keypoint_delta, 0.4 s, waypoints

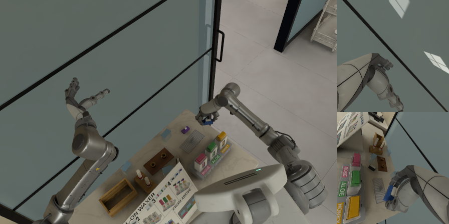R 111 1234 790, 3 100 3, -99 3 -11, 45, tips 13 19 134, 26 80 135, 7 81 135, -11 47 60. L -328 710 617, 34 8 94, 94 1 -34, 104, tips 9 10 133, 25 -112 135, 7 -113 135, -11 -113 131. Base. Camera 1438, -7 82 57, 100 8 0

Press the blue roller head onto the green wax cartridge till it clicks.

R506485443480501513519500486t501520496i499488498m500490497r500499500 L500500500500500499500500499
